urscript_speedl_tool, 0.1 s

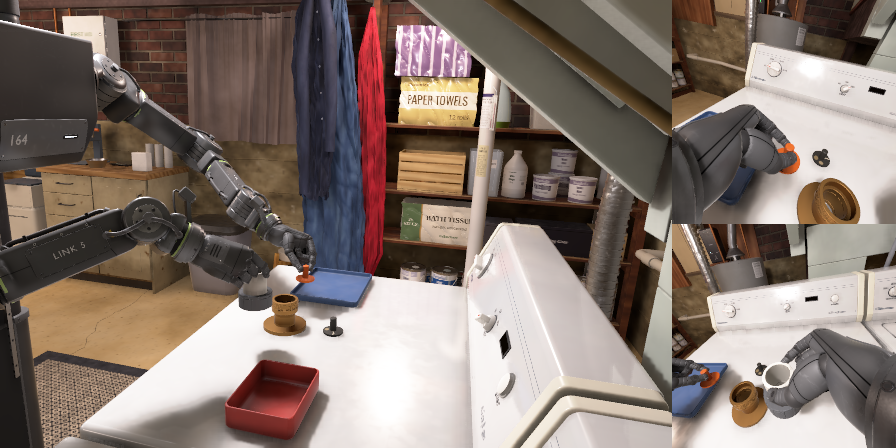R -134 275 767, 33 65 69, 90 0 -43, 22, tips 11 15 104, 12 63 105, 5 38 52, -8 36 47, -18 35 43. L -55 323 938, 28 64 -71, -93 1 -36, 2, tips 13 -30 104, 13 -51 105, 6 -38 53, -8 -34 48, -18 -33 44. Base. Camera 424, 1 23 97, 100 -3 0

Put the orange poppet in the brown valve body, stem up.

speedl(in_tool([0.000, 0.000, 0.000, 0.00, 0.00, 0.00]), a=5) # right
rq_move(231) # right
set_thumb([0.000, 0.000, 0.000]) # right
set_index([0.000, 0.000, 0.000]) # right
set_middle([0.000, 0.000, 0.000]) # right
set_ring([0.000, 0.000, 0.000]) # right
set_little([0.000, 0.000, 0.000]) # right
speedl(in_tool([0.067, 0.112, 0.088, 0.00, 0.00, 0.00]), a=5) # left
rq_move(255) # left
set_thumb([0.000, 0.000, 0.000]) # left
set_index([0.000, 0.000, 0.000]) # left
set_middle([0.000, 0.000, 0.000]) # left
set_ring([0.000, 0.000, 0.000]) # left
set_little([0.000, 0.000, 0.000]) # left
set_base([0.000, 0.000, 0.00])
